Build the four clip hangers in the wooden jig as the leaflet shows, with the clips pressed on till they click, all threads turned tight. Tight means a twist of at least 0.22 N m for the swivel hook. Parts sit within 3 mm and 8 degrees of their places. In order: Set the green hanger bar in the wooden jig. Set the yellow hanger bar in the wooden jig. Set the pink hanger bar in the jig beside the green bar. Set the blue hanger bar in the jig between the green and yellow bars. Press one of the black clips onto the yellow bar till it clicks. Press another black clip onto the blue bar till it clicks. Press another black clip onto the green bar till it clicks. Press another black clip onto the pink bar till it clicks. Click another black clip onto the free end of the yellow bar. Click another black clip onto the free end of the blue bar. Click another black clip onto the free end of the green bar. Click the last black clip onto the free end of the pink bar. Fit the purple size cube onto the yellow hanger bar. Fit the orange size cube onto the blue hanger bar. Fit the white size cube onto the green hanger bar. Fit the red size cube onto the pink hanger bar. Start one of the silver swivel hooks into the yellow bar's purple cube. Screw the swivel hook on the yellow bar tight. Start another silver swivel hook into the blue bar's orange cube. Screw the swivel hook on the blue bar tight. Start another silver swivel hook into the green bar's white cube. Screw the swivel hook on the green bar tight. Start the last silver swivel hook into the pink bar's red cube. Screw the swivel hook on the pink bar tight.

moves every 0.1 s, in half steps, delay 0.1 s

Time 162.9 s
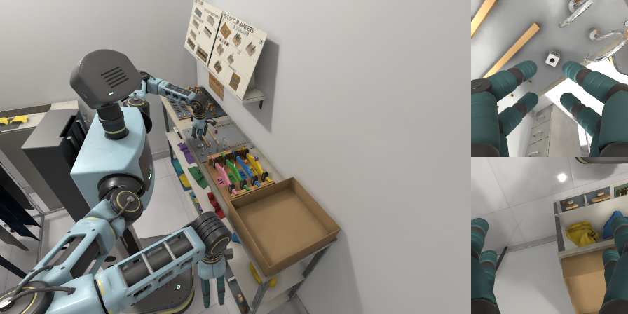C543 R495666312500600500480500598111t519434631i519566631m481566631r481434631e431606271 L463698508497599512463510408023t518520631i519480631m481480631r481519631e391629517

L484554512507546510500
L494544505505532506500
L498528501502518504500
L497512499501508502500
hold
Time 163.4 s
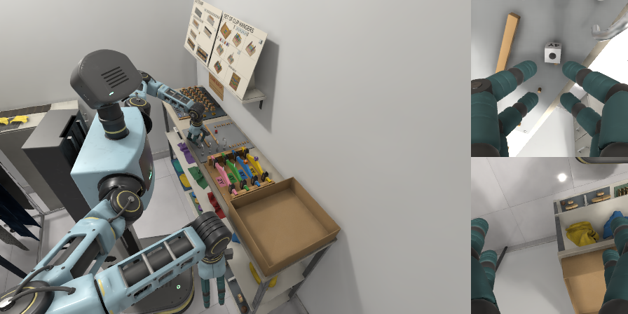C543 R495666312500600500480500598111t519434631i519566631m481566631r481434631e431606271 L460708510494598517438510422023t518520631i519480631m481480631r481519631e393629517

hold
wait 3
L500500500
L501500497
hold
hold
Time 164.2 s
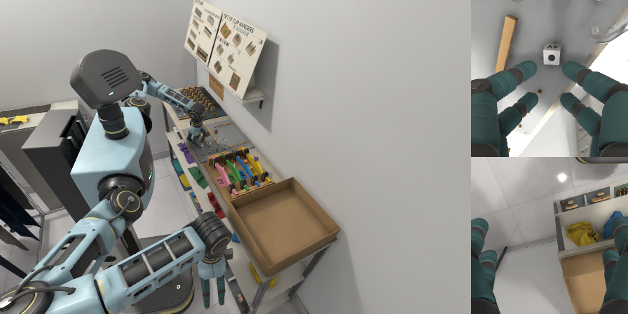C543 R495666312500600500480500598111t519434631i519566631m481566631r481434631e431606271 L460709510494598517437510423023t518520631i519480631m481480631r481519631e393629517

hold
L498510501
L498522501
L497528499
L497528499t500496500i500505500m500505500r500495500
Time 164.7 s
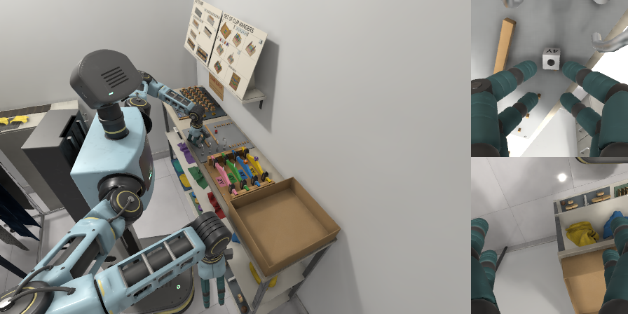C543 R495666312500600500480500598111t519434631i519566631m481566631r481434631e431606271 L460711510494598517437510423023t518520631i519480631m481480631r481519631e394629518

L499520498
L500512500m500505500r500495500
Lt500496500i500505500m500505500r500495500
Lt500501500i500501500m500501500r500499500
Lt500484493i500526487m500525487r500475487
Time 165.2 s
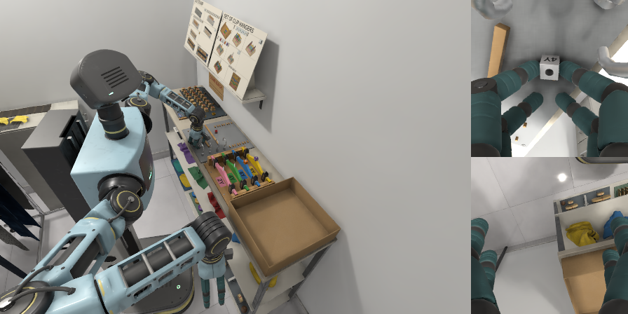C543 R495666312500600500480500598111t519434631i519566631m481566631r481434631e431606271 L461715510494598517437510423015t518515631i519485631m481486631r481513631e396630518

Lt500469480i500545464m500543465r500457465
Lt500462471i500550448m500546450r500454450
L497498499t500464473i500548451m500540457r500460457
L497484499500502500500t500464473i500549448m500541455r500459455
L499466498t500463472i500550444m500542452r500458452
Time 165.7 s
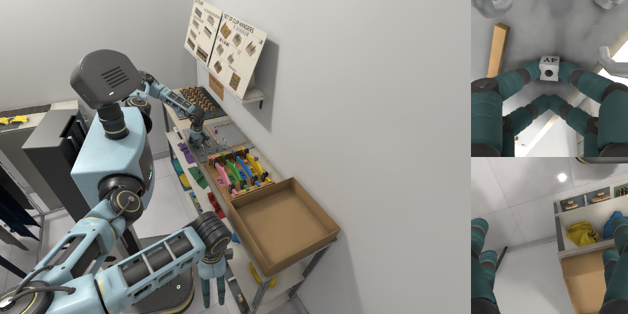C543 R495666312500600500480500598111t519434631i519566631m481566631r481434631e431606271 L460715510494598517437510423009t518513628i519487630m481496627r481504627e396630518

L504442494500506500500i500550443m500542451r500458451
L508426488500508500500
L517418479499510503500
L525422469499510503500
L539430455499512503500
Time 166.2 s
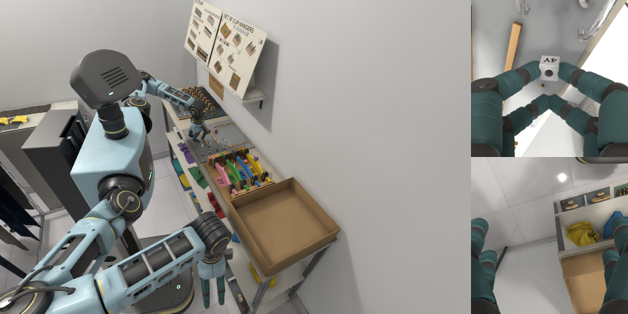C543 R495666312500600500480500598111t519434631i519566631m481566631r481434631e431606271 L463699506495598517432509427009t518512629i519487630m481496627r481504627e394629518

L548440447498512501500
L558452435498512501500
Re502500499 L565464426498512501500e600502506
L574474417499514503500
L579480413501514502500
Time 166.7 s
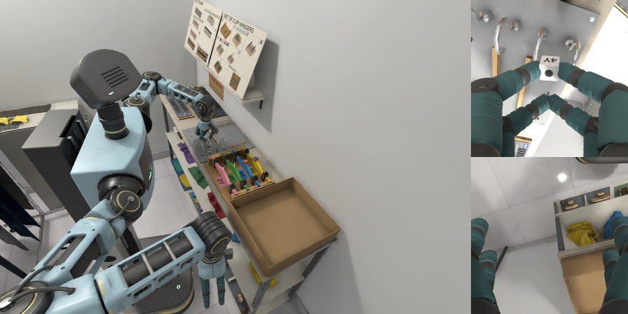C543 R495666312500600500480500598111t519434631i519566631m481566631r481434631e431606271 L475689494496599516426508433009t518512629i519487630m481496627r481504627e407630520

L581486409498514501500
L580488407497516499500
L580488406497516499500
L580488406498516501500i500550442
L580488407498514501500e606494444
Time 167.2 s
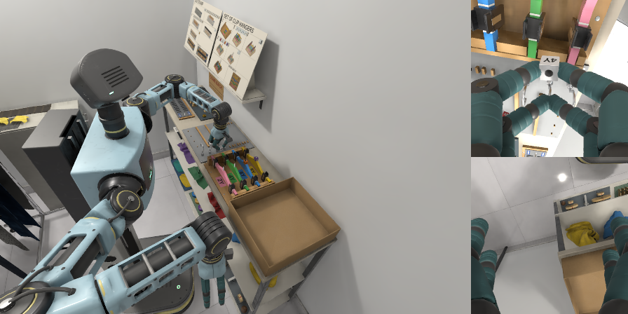C543 R495666312500600500480500598111t519434631i519566631m481566631r481434631e431606270 L494686474496599517419506442009t518512629i519487630m481496627r481504627e436630515

L579490413497514499500e597492437
L565496426499512498500
L550502441499510498500
L530514466
L513522485497504499500
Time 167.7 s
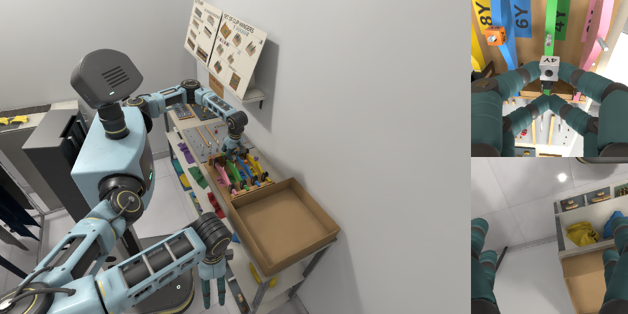C543 R495666312500600500480500598111t519434631i519566631m481566631r481434631e431606270 L511685456496599517413505450009t518512629i519487630m481496627r481504627e458629501

hold
L498508501499502498500
hold
hold
hold
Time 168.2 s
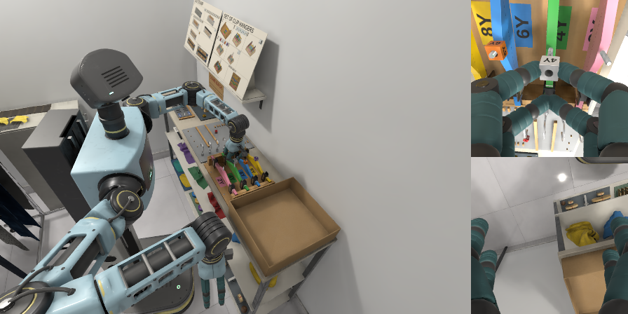C543 R495666312500600500480500598111t519434631i519566631m481566631r481434631e431606270 L511687455497599516413505451009t518512629i519487630m481496627r481504627e459630500

hold
hold
L497500503
Li500550441
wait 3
L496504502501498497500
L496508502501498493500
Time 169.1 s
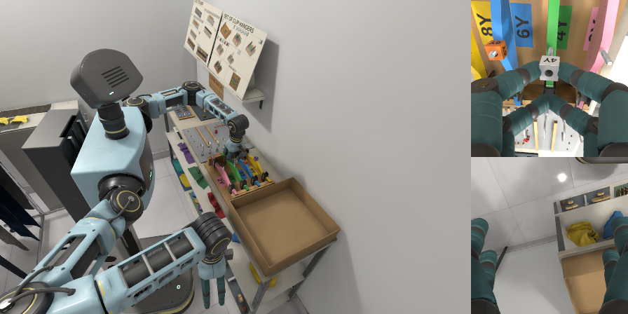C543 R495666312500600500480500598111t519434631i519566631m481566631r481434631e431606270 L511688456497599516413506451009t518512629i519487630m481496627r481504627e458630501

L496512502502498495500
L496512502
L498512501502500499500
L498512501
L498512501
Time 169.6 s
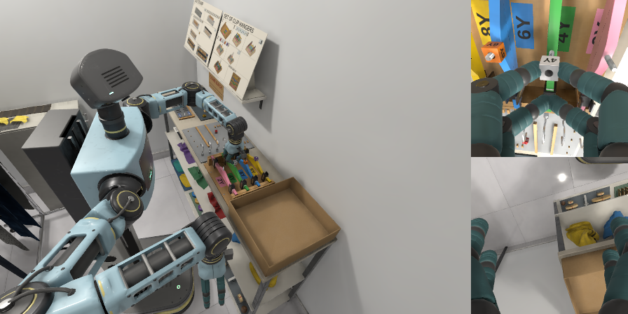C543 R495666312500600500480500598111t519434631i519566631m481566631r481434631e431606270 L511691456500598518414509450009t518512629i519487630m481496627r481504627e458631501

L498512501t501463473i500550440
L498514501
L498514501
L498512501
L498512501
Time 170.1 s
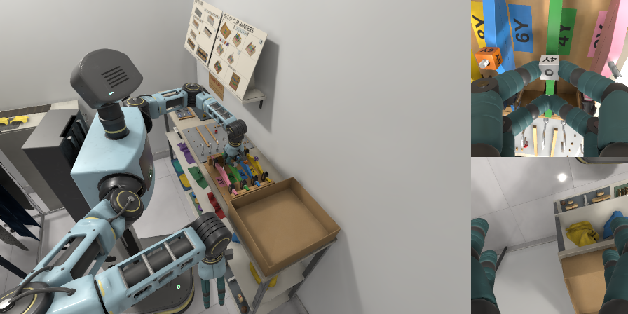C543 R495666312500600500480500598111t519434631i519566631m481566631r481434631e431606270 L511694456500598518414509450009t520513629i519487630m481496627r481504627e458632501

hold
hold
hold
L498500501499506498500
L498502501499512498500t499471482i500545458m500537466r500464466
L499502503500512500500t500489495i500520490m500515491r500485491
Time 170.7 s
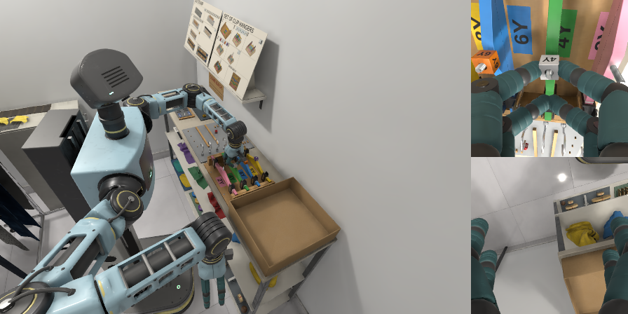C543 R495666312500600500480500598111t519434631i519566631m481566631r481434631e431606270 L511695456501598518413509452009t520513629i519487630m481496627r481504627e458633501

L499502503t500501500i500499500m500499500r500501500
Lt500503500i500497500m500497500r500503500
Lt500504500i500495500m500495500r500504500
Lt499509501i500492500m500489502r500512502
L496498502t499509502i500492500m500488503r500513503
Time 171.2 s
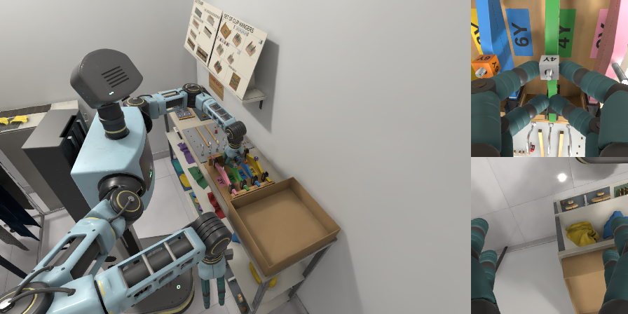C543 R495666312500600500480500598111t519434631i519566631m481566631r481434631e431606270 L512695456501598518411509456016t520516629i519484631m481492628r481508627e458633501

L496482502t499504502i500495500m500489503r500512503
L497464503499496498500t499498501i500501500m500495502r500505502
L495452513497474495500t500491498i500516496m500513496r500487496
L491452528497448488500t500497500i500503500m500500501r500500501
L485466558495416480500t500488496i500518493m500518493r500482493
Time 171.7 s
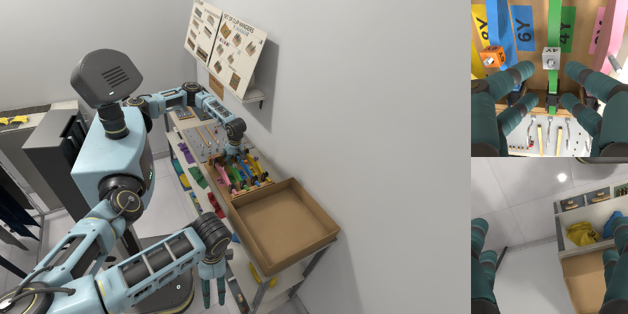C543 R495666312500600500480500598111t519434631i519566631m481566631r481434631e431606270 L511689457501599517415510448018t519518630i519484630m481486629r481515629e456631503

L479482583493394475500t500502501i500495502m500493502r500507502
L476498600489378472500i500494502
L474508605487372473500
L473512607486370474500
L473514607484370474500
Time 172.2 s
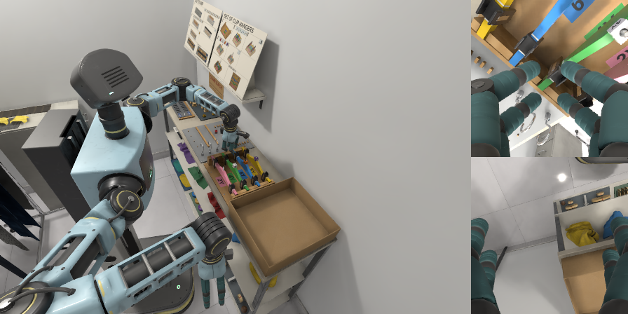C543 R495666312500600500480500598111t519434631i519566631m481566631r481434631e431606270 L507687474507599514477515404020t519519631i519482631m481482631r481518631e442631512

L475512607482370475500e413496532
L474512605480370476500
L474512605478370477500
L475512607477370480500
L475512607476370481500
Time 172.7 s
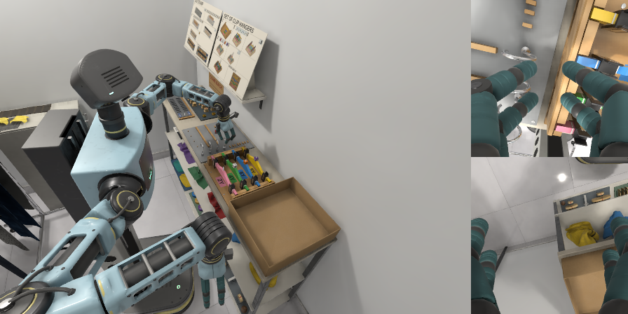C543 R495666312500600500480500598111t519434631i519566631m481566631r481434631e431606270 L501690498514599510572497431023t519519631i519480631m481480631r481520631e422631519

L475512607474370481500
L474514605472370482500
L474512605470372483500
L474516605468372484500
L474518605466372485500
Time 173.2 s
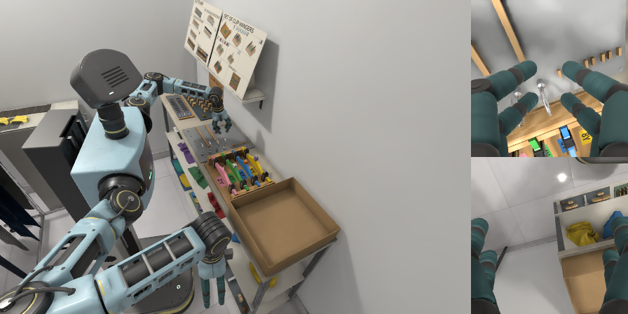C543 R495666312500600500480500598111t519434631i519566631m481566631r481434631e431606270 L495693524521598506590478537023t519519631i519480631m481480631r481520631e407631520

L476526600466376485500
L478534590467382487500
L480544571469394490500
L486552551472408491500
L490550527478432495500
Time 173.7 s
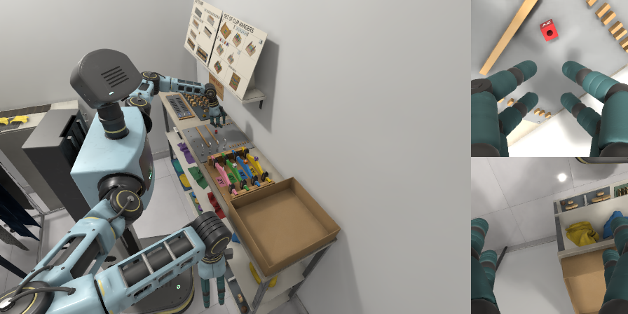C543 R495666312500600500480500598111t519434631i519566631m481566631r481434631e431606270 L490701544527596502522492597023t519519631i519480631m481480631r481520631e405631519

L494542511485452496500
L496524502
L499510498497490499500
hold
hold
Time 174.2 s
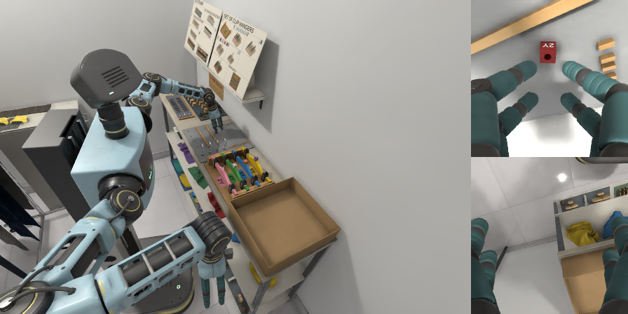C543 R495666312500600500480500598111t519434631i519566631m481566631r481434631e431606270 L490708547529596501494501600023t519519631i519480631m481480631r481520631e405632519

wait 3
L498498496
hold
hold
L499498498
hold
hold
L499510498
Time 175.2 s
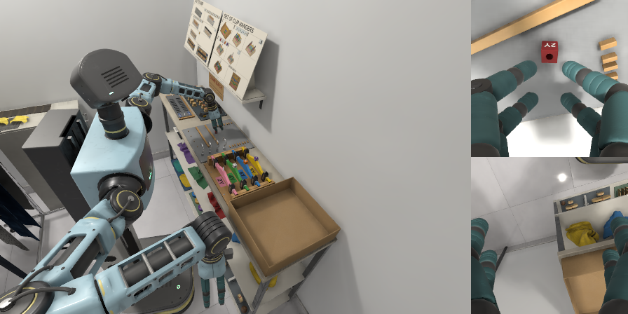C543 R495666312500600500480500598111t519434631i519566631m481566631r481434631e431606270 L490708546529596501494500600023t519519631i519480631m481480631r481520631e406632519

L497522499502502499500
L497528499
L497526499t500496500i500505500m500505500r500495500
L497520499
L499512498t500496500i500505500m500505500r500495500
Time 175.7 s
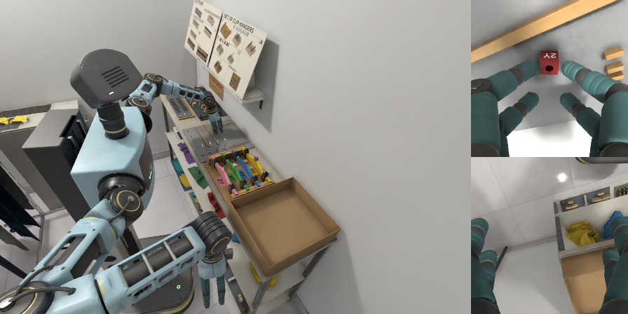C543 R495666312500600500480500598111t519434631i519566631m481566631r481434631e431606270 L490713546529596502495500600019t519518631i519482631m481482631r481518631e407633519

Lt500496500i500505500m500505500r500495500
Lt500492497i500513495m500513495r500488495
Lt500476487i500536477m500536477r500465477
Lt500464473i500549452m500546454r500454454
Lt500465475i500548453m500539460r500461461
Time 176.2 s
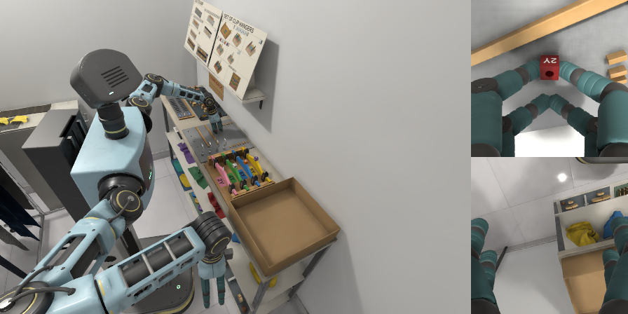C543 R495666312500600500480500598111t519434631i519566631m481566631r481434631e431606270 L490714546529596502495500600010t519512629i519486631m481496627r481505627e407633519

L497496499500502500500t500467477i500548454m500538462r500461463
L497482499500504500500t500466475i500550449m500540458r500460459
L498466496500510500500t500464473i500551445m500541454r500459455
L501448484501522502500t500463472i500551442m500542452r500458453
L502438466500536504500
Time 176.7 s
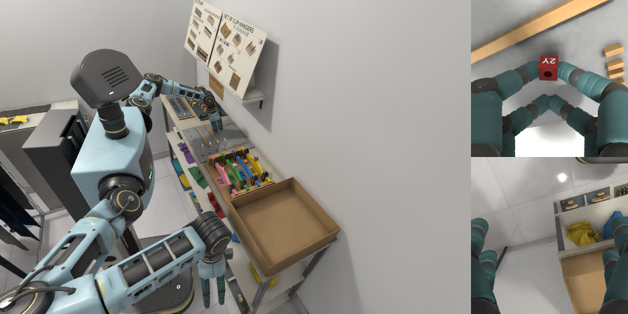C543 R495666312500600500480500598111t519434631i519566631m481566631r481434631e431606270 L490711546529596501499500600009t519512629i519486631m481496627r481505627e406633519

L505436440501548506500
L508440417501556506500
L509448396500564504500
L510456385499568503500t500463471i500551441m500542451r500458452
L512462378498570501500
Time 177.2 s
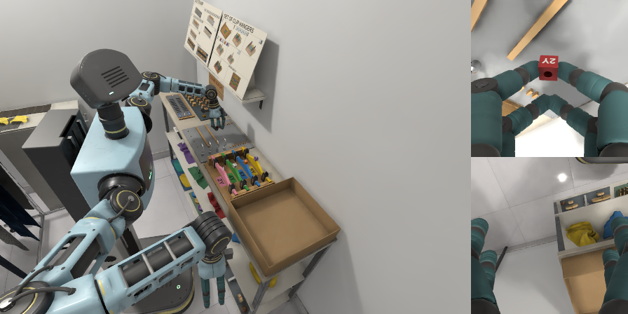C543 R495666312500600500480500598111t519434631i519566631m481566631r481434631e431606270 L492698530524597491538500592009t519512629i519486631m481496627r481505627e405631519

L513466375497570499500
L512468373495570498500
Re500498500 L512468373495568498500e536498501
L512468373494556496500
L512466373495542498500
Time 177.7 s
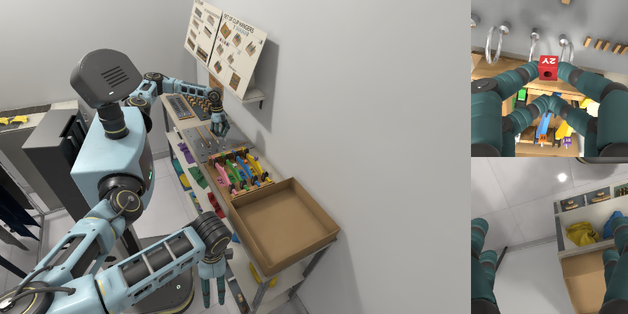C543 R495666312500600500480500598111t519434631i519566631m481566631r481434631e431606270 L495689499516596477582500557009t519512629i519486631m481496627r481504627e411631520

L512468373495524498500
L512468373497510499500
L510468374
L510468374
L510468374e573494486
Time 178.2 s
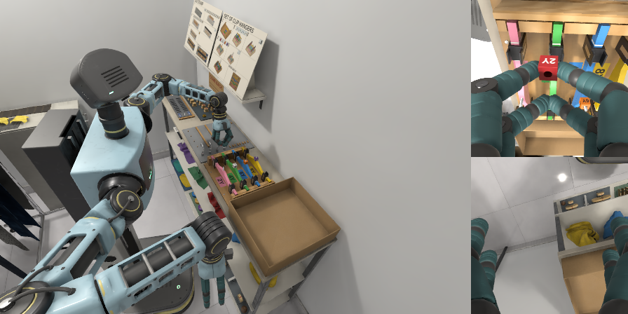C543 R495666312500600500480500598111t519434631i519566631m481566631r481434631e431606270 L498683473514596475587500549009t519512629i519486631m481496627r481504627e420631519

L511472376
L508482384t500464472i500551440
L507494397
L506514418
L503532441
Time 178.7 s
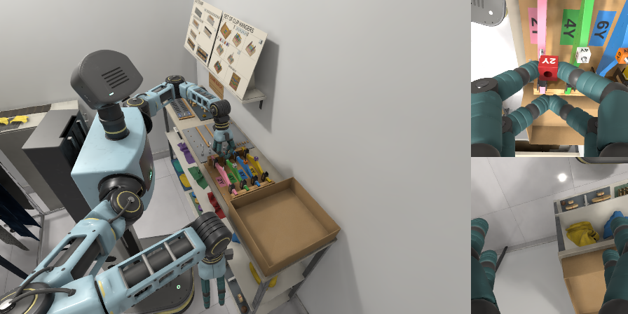C543 R495666312500600500480500598111t519434631i519566631m481566631r481434631e431607270 L502680445514596475587500549009t519512629i519486631m481496627r481504627e440631513

L500542467
L498540486
L498526496
hold
hold
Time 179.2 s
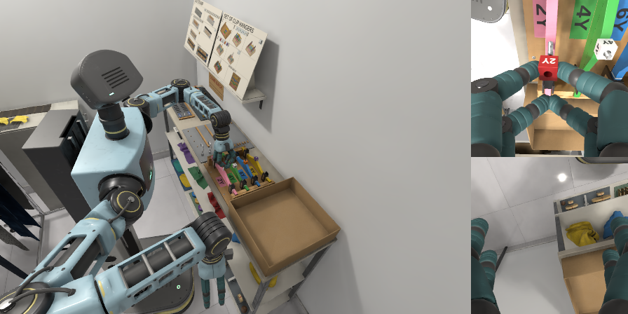C543 R495666312500600500480500598111t519434631i519566631m481566631r481434631e431607270 L502687441514596474587501549009t519512629i519486631m481496627r481504627e443633512

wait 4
L497500503
Lt500464473i500551439
hold
hold
hold
L499502503497500503500
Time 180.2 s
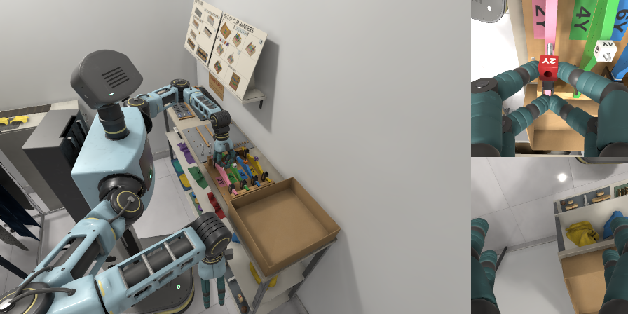C543 R495666312500600500480500598111t519434631i519566631m481566631r481434631e431607270 L502687441514596474587500549009t519512629i519486631m481496627r481504627e442634512

L501508502497500508500
L501512502497500508500
L500514500
L498512501
L498512501
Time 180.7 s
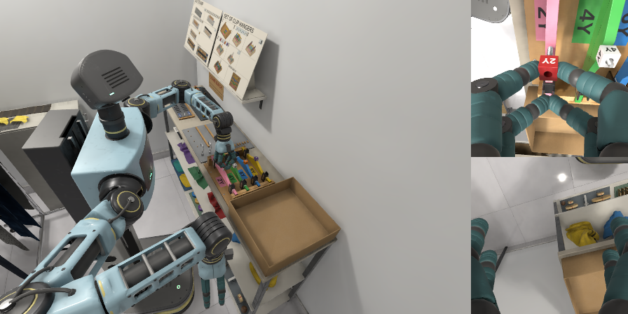C543 R495666312500600500480500598111t519434631i519566631m481566631r481434631e431607270 L502689441510596473587505549009t519512629i519486631m481496627r481504627e443634511

L498512501
L498512501
L498512501
L498514501
L498514501t500464474i500551438
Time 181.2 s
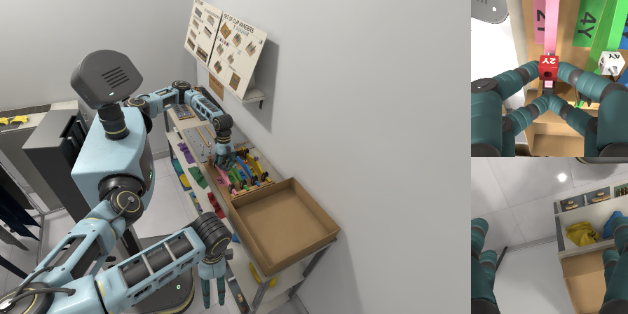C543 R495666312500600500480500598111t519434631i519566631m481566631r481434631e431607270 L502692441510596472587505549009t519512629i519486631m481496627r481504627e443635511

L496512502
L496508502
hold
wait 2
L498502501t500476487i500541468m500531474r500469475
Lt500496499i500509497m500506497r500494497
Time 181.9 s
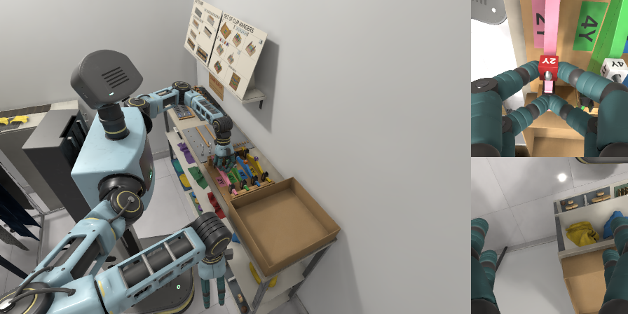C543 R495666312500600500480500598111t519434631i519566631m481566631r481434631e431607270 L502694441510596473587505549009t519512629i519487631m481496627r481504627e443636511

L497502499t500502500i500498500m500498500r500502500
Lt500503500i500496500m500496500r500503500
Lt500507500i500493500m500490501r500509501
L498498501t500509500i500492499m500488502r500511502
L498484501t500507501i500494500m500488503r500512503
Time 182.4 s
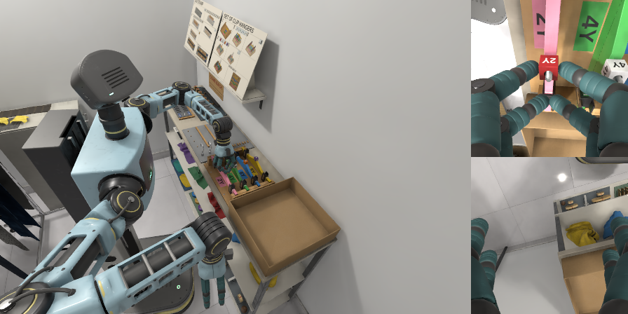C543 R495666312500600500480500598111t519434631i519566631m481566631r481434631e431607270 L502695441510596473587505549021t519518630i519481631m481489628r481511628e443637511

L499470503t500498501i500504500m500497502r500503503
L494464507t500498501i500504500m500501502r500500502
L488466517503500501500t500497501i500504500
L475476536505500502500t500496500i500503500
L463488557511500504500t500489497i500517494m500515494r500484494
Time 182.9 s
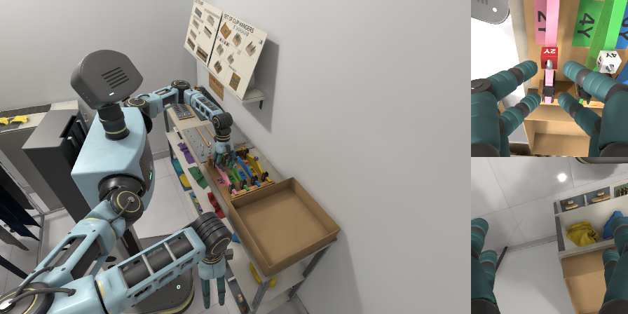C543 R495666312500600500480500598111t519434631i519566631m481566631r481434631e431607270 L501689443510596473587504549022t519520631i519481631m481484631r481516631e441634513

L449498579513502505500t500497500i500502500m500500499r500499500
L439504592515502504500t500488496i500518493m500518492r500482492e421484530
L434506599516504506500t500503502i500494503m500493503r500507503
L433508602516504506500
L434506604517502508500
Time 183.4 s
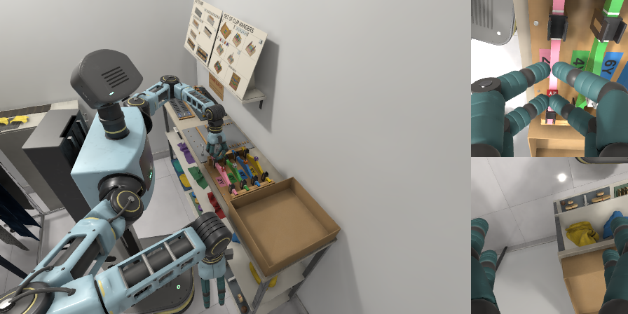C543 R495666312500600500480500598111t519434631i519566631m481566631r481434631e431606270 L490688459507598482588502548000t519509629i519494627m481493628r481507628e427632518

L434506604517502508500
L434506601517502508500m500498500
L436508596516502506500i500499500r500501500
L444512583514502507500
L455516565511502506500
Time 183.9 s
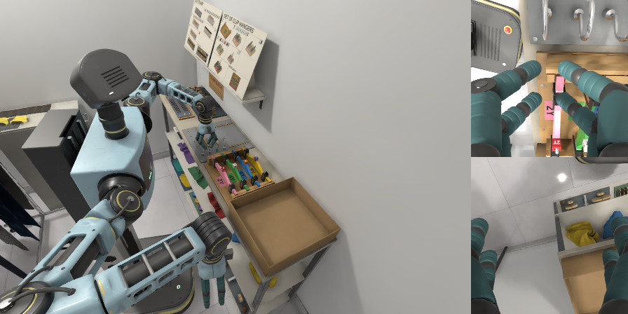C543 R495666312500600500480500598111t519434631i519566631m481566631r481434631e431606270 L476690482502600493588501547015t519515631i519484631m481484631r481515631e406630520

L472520539508502503500
L487524519
L494518507504500500500
L497508503503500501500
hold
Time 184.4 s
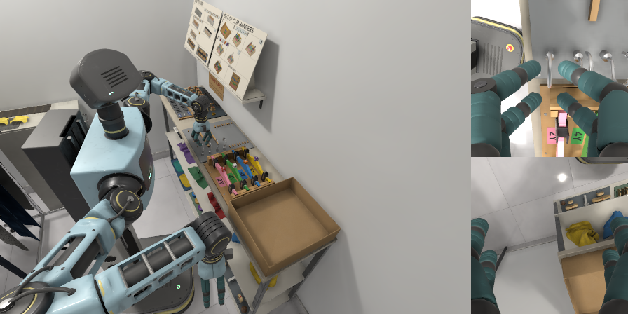C543 R495666312500600500480500598111t519434631i519566631m481566631r481434631e431606270 L470694491500600499589500546015t519516631i519484631m481484631r481516631e399629519

L497500499
hold
hold
hold
L499498498
hold
L499500498
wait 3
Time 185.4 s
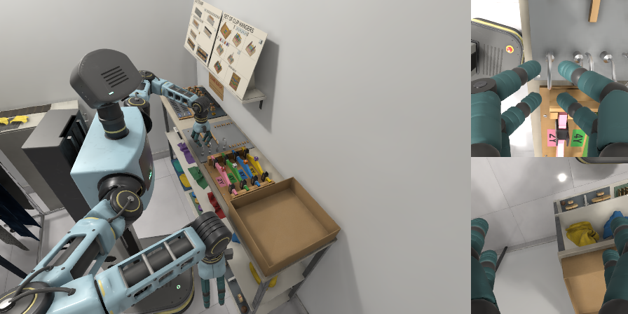C543 R495666312500600500480500598111t519434631i519566631m481566631r481434631e431606270 L470695491500600499589500546015t519516631i519484631m481484631r481516631e399629519

L498514501
L500528500
L499534498500502500500
L497530499t500494500i500505500m500505500r500495500
L497522499
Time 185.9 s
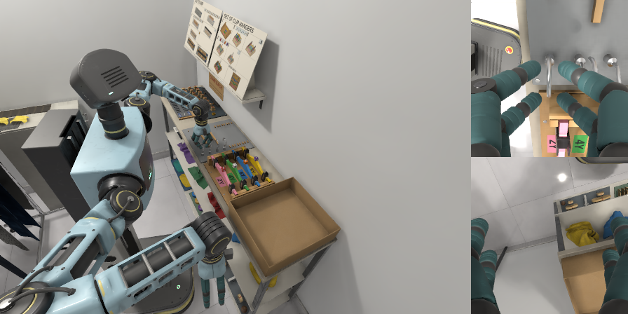C543 R495666312500600500480500598111t519434631i519566631m481566631r481434631e431606270 L470700491500600499589501545015t519515631i519484631m481484631r481516631e400630519

L498514501t500494500i500505500r500495500
Lt500494500i500505500m500505500r500495500
Lt500494500i500505500m500505500r500495500
Lt500499500i500501500r500495500
Lt500497499i500503499m500501499r500498499
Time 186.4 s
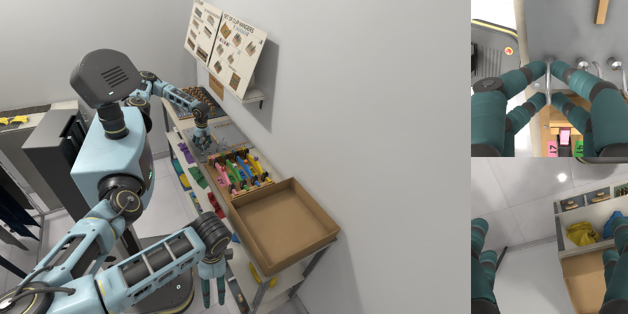C543 R495666312500600500480500598111t519434631i519566631m481566631r481434631e431606270 L470702491500600500589501545002t519507632i519489632m481491631r481509632e401630519

Lt500493496i500511495m500508496r500491496
Lt500488494i500518491m500515492r500485492
Lt500486493i500521489m500519490r500481490
hold
Lr500483491
L497496499
L497484499500496500500
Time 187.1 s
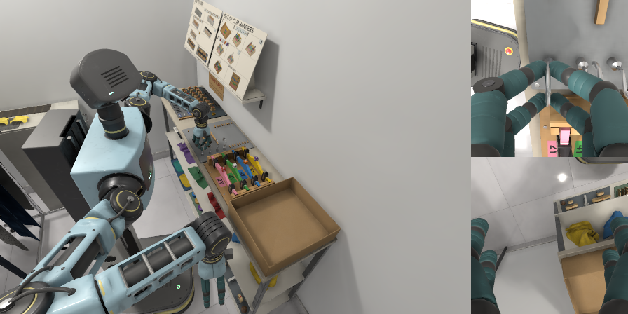C543 R495666312500600500480500598111t519434631i519566631m481566631r481434631e431606270 L470702491500600499589501545000t518506631i519491631m481492630r481507631e401630519

L502468499500488500500
L519452493500466500500
L539444484502440499500
L569446472500414500500
L591452464500396500500e602504501
